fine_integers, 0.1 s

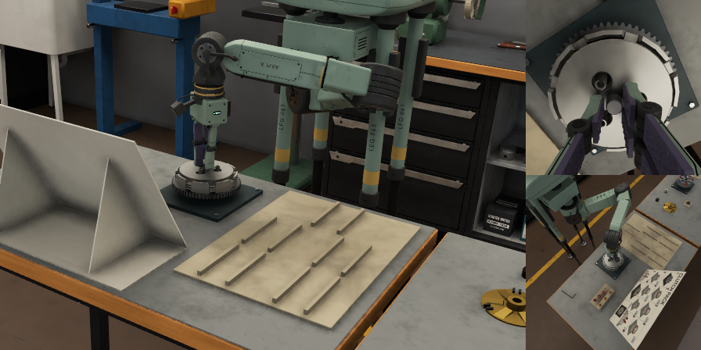R 626 -52 86, 0 0 -100, -50 -87 0, 18. Base. Camera 1826 770 655, -80 -45 -38, -51 86 5
62594,-5248,8634,30350,-8060,70,1796,0,0,0

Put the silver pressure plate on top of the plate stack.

62572,-5276,8524,30356,-8074,60,2962,-3,1,-1
